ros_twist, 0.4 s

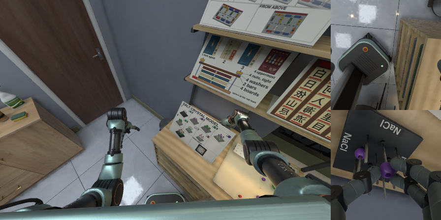R 602 -483 884, 28 3 -96, 23 97 9, 10, tips 0 -15 145, 12 14 146, -12 12 147. L 475 213 1006, 0 0 -100, 73 -68 0, 126, tips 0 75 145, 12 -74 147, -12 -74 147. Base. Camera 133 -5 1659, 65 -3 -76, -4 -100 0

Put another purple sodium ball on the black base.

right_twist: {linear: {x: 0.000, y: 0.000, z: 0.000}, angular: {x: 0.00, y: 0.00, z: 0.00}}
right_gripper: {position: 0.015}
right_thumb: {thumb_x: 0.000, thumb_y: -0.019, thumb_z: 0.004}
right_index: {index_x: 0.000, index_y: 0.015, index_z: 0.004}
right_middle: {middle_x: 0.000, middle_y: 0.014, middle_z: 0.004}
left_twist: {linear: {x: 0.000, y: 0.000, z: 0.000}, angular: {x: 0.00, y: 0.00, z: 0.00}}
left_gripper: {position: 0.126}
left_thumb: {thumb_x: 0.000, thumb_y: 0.000, thumb_z: 0.000}
left_index: {index_x: 0.000, index_y: 0.000, index_z: 0.000}
left_middle: {middle_x: 0.000, middle_y: 0.000, middle_z: 0.000}
cmd_vel: {linear: {x: 0.000, y: 0.000}, angular: {z: 0.000}}
